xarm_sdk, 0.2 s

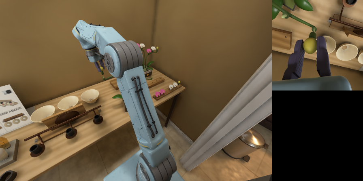R 572 -2 385, -18 -10 -98, -46 89 0, 22. Camera 8 136 696, 61 -43 -66, -58 -82 0
arm.set_servo_cartesian([571.8, -2.3, 385.0, -180.0, -12.0, -152.4])
arm.set_gripper_position(261)

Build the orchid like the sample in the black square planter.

arm.set_servo_cartesian([571.8, -2.4, 370.0, -180.0, -12.0, -152.3])
arm.set_gripper_position(146)
